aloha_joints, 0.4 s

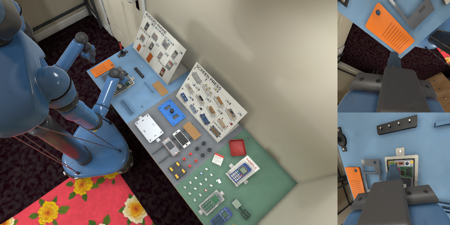R joints -35 1 97 1 -71 32, 476 57 30, 33 28 -90, 10 -96 -26, 0. L joints 13 -12 126 0 -112 -72, 365 273 93, 0 0 -100, -86 -51 0, 0. Torso joints 748. Base. Camera 185 -805 1407, 25 32 -92, 79 -61 0
[0.219, -0.217, 2.197, 0.004, -1.955, -1.249, 0.00, -0.617, 0.022, 1.688, 0.025, -1.247, 0.552, 0.00, 0.748, 0.000, 0.000, 0.000]

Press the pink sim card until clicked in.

[0.218, -0.214, 2.194, 0.003, -1.956, -1.249, 0.00, -0.614, 0.024, 1.664, 0.028, -1.226, 0.549, 0.01, 0.748, 0.000, 0.000, 0.000]
